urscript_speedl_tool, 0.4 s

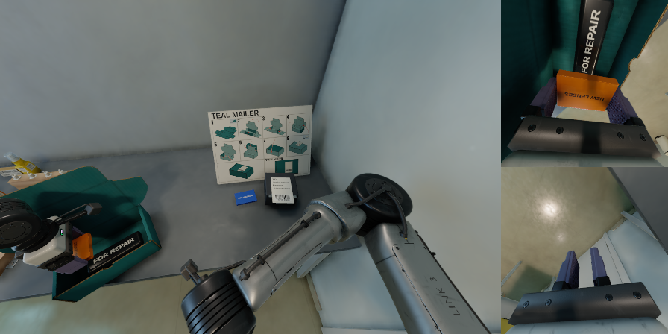R -40 456 10, 0 100 0, 50 0 86, 22. L -466 481 141, 0 100 0, 61 0 -80, 78. Head 0 47. Camera 1354, 0 73 68, 100 0 0

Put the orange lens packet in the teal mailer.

speedl(in_tool([0.000, 0.000, 0.000, 0.00, 0.00, 0.00]), a=5) # right
rq_move(194) # right
speedl(in_tool([-0.001, 0.002, 0.048, 0.00, 0.00, 0.00]), a=5) # left
rq_move(46) # left
set_head([0.00, 0.00])
